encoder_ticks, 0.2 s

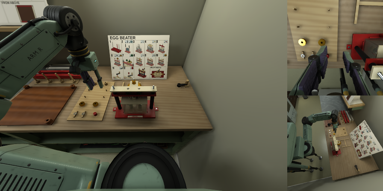R joints -90 108 65 105 -115 -107 -23, 584 230 166, 0 0 -100, -1 -100 0, 34. Torso joints 597. Base. Head 0 48. Camera 235 0 475, 67 0 -74, 0 -100 0
1028,3276,2793,3248,738,827,1781,34,597,0,0,2048,2048,2595

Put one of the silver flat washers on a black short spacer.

955,3266,2833,3274,758,868,1855,34,596,0,0,2048,2048,2595
